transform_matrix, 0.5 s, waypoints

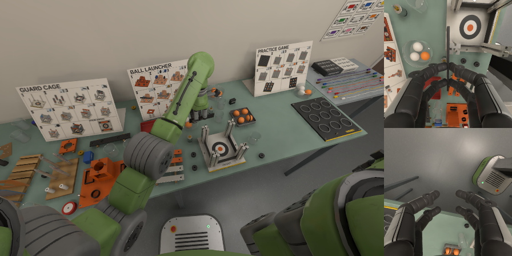R 228 -613 190, 0 0 -100, -47 88 0, 29, tips 19 -23 146, 18 23 147, -18 23 147, -18 -23 147. L 531 -57 211, 0 1 -100, -97 -23 0, 0, tips 19 6 145, 18 -7 145, -18 -7 145, -18 7 146. Base. Camera 105 -7 728, 58 -4 -81, -6 -100 0
right matrix: -0.883 -0.469 -0.002 0.228 -0.469 0.883 0.001 -0.613 0.001 0.002 -1.000 0.190; gripper: 0.029; thumb: 0.019 -0.023 0.146; index: 0.018 0.023 0.147; middle: -0.018 0.023 0.147; ring: -0.018 -0.023 0.147
left matrix: 0.228 -0.974 -0.004 0.531 -0.974 -0.228 0.011 -0.057 -0.012 0.002 -1.000 0.211; gripper: 0.000; thumb: 0.019 0.006 0.145; index: 0.018 -0.007 0.145; middle: -0.018 -0.007 0.145; ring: -0.018 0.007 0.146
base: 0.000 0.000 0.000

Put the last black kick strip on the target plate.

right matrix: -0.884 -0.468 0.000 0.228 -0.468 0.884 -0.002 -0.614 0.001 -0.001 -1.000 0.190; gripper: 0.030; thumb: 0.018 -0.023 0.147; middle: -0.018 0.023 0.146
left matrix: 0.207 -0.978 0.003 0.518 -0.978 -0.207 0.007 -0.155 -0.006 -0.004 -1.000 0.208; thumb: 0.019 -0.014 0.133; index: 0.018 0.024 0.123; middle: -0.018 0.026 0.123; ring: -0.018 -0.023 0.128
